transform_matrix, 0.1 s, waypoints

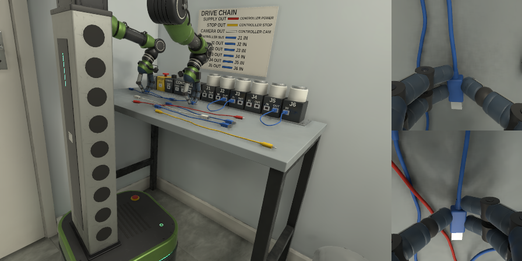R 312 -100 855, 6 -2 -100, 98 18 5, 8, tips 0 -13 144, 12 12 145, -12 14 146. L 255 219 856, 3 5 -100, -99 -16 -4, 8, tips 0 13 145, 12 -12 146, -12 -14 147. Base. Camera -381 -884 1062, 65 69 -32, 74 -66 8
right matrix: -0.180 0.982 0.059 0.312 0.983 0.182 -0.019 -0.100 -0.030 0.055 -0.998 0.855; gripper: 0.008; thumb: 0.000 -0.013 0.144; index: 0.012 0.012 0.145; middle: -0.012 0.014 0.146
left matrix: 0.164 -0.986 0.033 0.255 -0.985 -0.163 0.054 0.219 -0.048 -0.041 -0.998 0.856; gripper: 0.008; thumb: 0.000 0.013 0.145; index: 0.012 -0.012 0.146; middle: -0.012 -0.014 0.147
base: 0.000 0.000 0.000

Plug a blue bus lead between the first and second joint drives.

right matrix: -0.294 0.939 0.179 0.320 0.956 0.293 0.028 -0.121 -0.026 0.179 -0.983 0.893; gripper: 0.000; thumb: 0.000 0.000 0.139; index: 0.012 0.003 0.142; middle: -0.012 0.001 0.142
left matrix: -0.027 -0.989 0.148 0.273 -0.999 0.031 0.027 0.185 -0.032 -0.147 -0.989 0.893; gripper: 0.000; thumb: 0.000 -0.003 0.138; index: 0.012 -0.002 0.142; middle: -0.012 0.001 0.142
